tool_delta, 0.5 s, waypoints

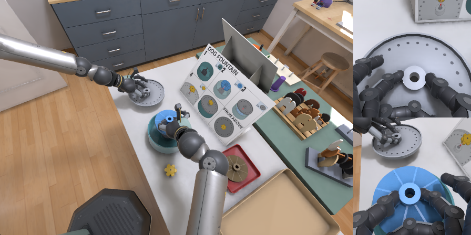R 26 577 326, -23 67 71, 95 1 30, 24, tips 0 -25 144, 23 50 147, 0 17 150, -23 -22 98. L -108 668 555, 68 67 29, 39 0 -92, 28, tips 0 27 145, 23 -49 147, 0 -19 150, -23 22 97. Camera 1522, 7 86 51, 100 -9 0

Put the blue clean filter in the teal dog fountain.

R496497503494501494486t500511497i500500500m500485495r500500500 L500500500500500500486t500491498i500500500m500513496r500500500
